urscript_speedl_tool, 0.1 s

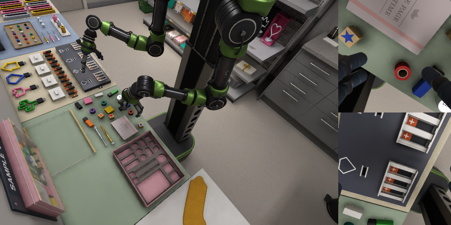R -342 772 869, 0 100 0, 45 0 89, 126, tips 0 -75 146, 12 74 147, -12 74 147. L -77 804 569, 1 100 -2, -94 1 34, 66, tips 0 42 145, 12 -41 147, -12 -41 147. Base. Camera 1730, 13 80 58, 99 -16 0

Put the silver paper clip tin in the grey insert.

speedl(in_tool([0.000, 0.000, 0.000, 0.00, 0.00, 0.00]), a=5) # right
rq_move(0) # right
set_thumb([0.000, 0.000, 0.000]) # right
set_index([0.000, 0.000, 0.000]) # right
set_middle([0.000, 0.000, 0.000]) # right
speedl(in_tool([-0.145, 0.205, 0.002, 0.05, 0.04, 0.28]), a=5) # left
rq_move(121) # left
set_thumb([0.000, 0.000, 0.000]) # left
set_index([0.000, 0.000, 0.000]) # left
set_middle([0.000, 0.000, 0.000]) # left
set_base([0.000, 0.000, 0.00])
